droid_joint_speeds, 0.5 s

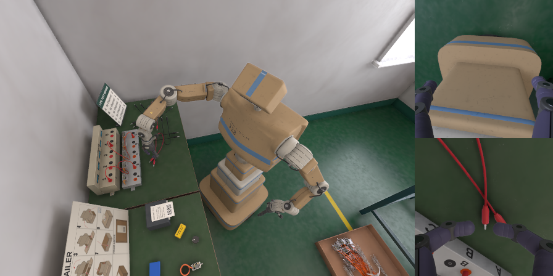R joints 100 28 -115 60 -70 15 15, 516 -337 837, 8 3 -100, -32 95 0, 22, tips 0 -19 130, 0 19 130. L joints -32 28 -7 85 -45 -37 -122, 26 314 502, -13 -23 -96, 99 7 -15, 126, tips 0 75 146, 0 -74 147. Torso joints 446. Base. Camera 650 382 1890, -39 -47 -80, -79 61 2

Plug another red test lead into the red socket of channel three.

[-0.12, -0.01, -0.02, -0.06, 0.12, -0.03, -0.08, 0.83, 0.000, 0.000, 0.000, 0.000, 0.000, 0.000, 0.00, 0.00, 0.00, 0.00, 0.00, 0.00, 0.00, 0.00, 0.000, 0.000, 0.000, 0.000, 0.000, 0.000, 0.000, 0.000, 0.000, 0.000]
